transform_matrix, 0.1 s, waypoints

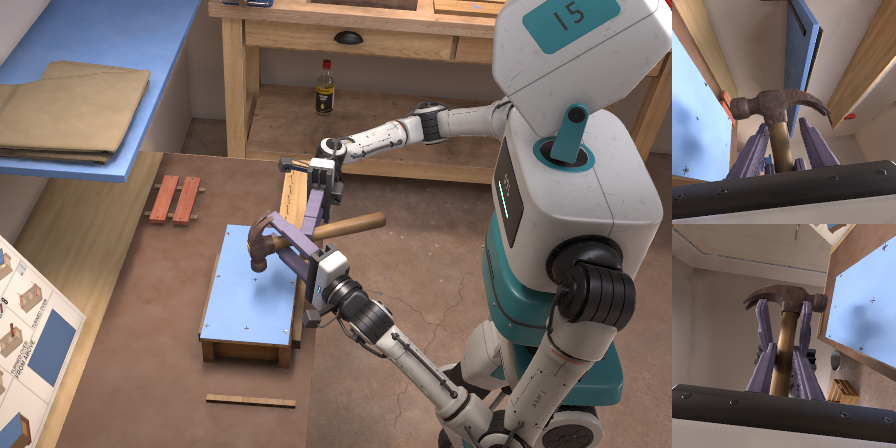R 489 -3 1050, 14 99 -2, -1 -2 -100, 25. L 550 -13 1057, 71 -69 14, -6 14 99, 50. Base. Camera 469 995 1974, -2 -75 -66, -100 -2 6
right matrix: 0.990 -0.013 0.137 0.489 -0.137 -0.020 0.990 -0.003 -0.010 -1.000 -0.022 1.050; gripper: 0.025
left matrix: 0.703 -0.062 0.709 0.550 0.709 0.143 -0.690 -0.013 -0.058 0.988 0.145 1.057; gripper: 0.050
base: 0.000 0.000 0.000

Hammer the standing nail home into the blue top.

right matrix: 0.991 -0.001 0.137 0.488 -0.137 -0.014 0.990 -0.003 0.000 -1.000 -0.014 1.052; gripper: 0.000
left matrix: 0.710 -0.062 0.701 0.550 0.701 0.144 -0.698 -0.014 -0.058 0.988 0.145 1.059; gripper: 0.051
